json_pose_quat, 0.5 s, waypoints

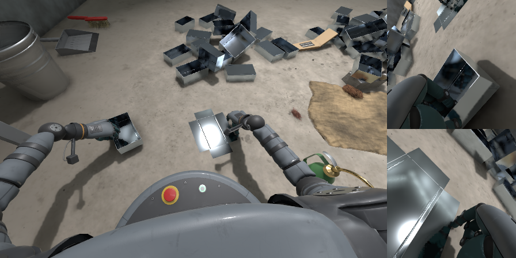R 456 -277 13, 4 -13 -99, 99 16 1, 65, tips 15 -11 123, 15 94 126, 6 44 75, -10 40 66, -21 39 60. L 469 303 60, 25 7 -97, -28 96 0, 0, tips 16 -39 123, 23 -52 125, 5 -51 125, -12 -50 122, -28 -49 109. Head -10 60. Camera 117 -11 644, 49 -9 -87, -17 -98 0
{"right": {"position": [0.456, -0.277, 0.013], "rotation": [0.056, 0.645, 0.761, -0.038], "gripper": 0.065, "thumb": [0.015, -0.011, 0.123], "index": [0.015, 0.094, 0.126], "middle": [0.006, 0.044, 0.075], "ring": [-0.010, 0.040, 0.066], "little": [-0.021, 0.039, 0.060]}, "left": {"position": [0.469, 0.303, 0.060], "rotation": [0.128, -0.141, 0.981, 0.018], "gripper": 0.000, "thumb": [0.016, -0.039, 0.123], "index": [0.023, -0.052, 0.125], "middle": [0.005, -0.051, 0.125], "ring": [-0.012, -0.050, 0.122], "little": [-0.028, -0.049, 0.109]}, "head": [-0.174, 1.047]}

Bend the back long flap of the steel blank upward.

{"right": {"position": [0.449, -0.208, 0.010], "rotation": [0.033, 0.637, 0.769, -0.029], "gripper": 0.064, "thumb": [0.016, -0.011, 0.123], "index": [0.017, 0.093, 0.126], "middle": [0.007, 0.044, 0.074], "ring": [-0.010, 0.040, 0.065]}, "left": {"position": [0.471, 0.337, 0.045], "rotation": [0.128, -0.173, 0.976, 0.025], "thumb": [0.016, -0.065, 0.111], "index": [0.019, -0.035, 0.116], "middle": [0.005, -0.043, 0.121], "ring": [-0.012, -0.046, 0.120]}}
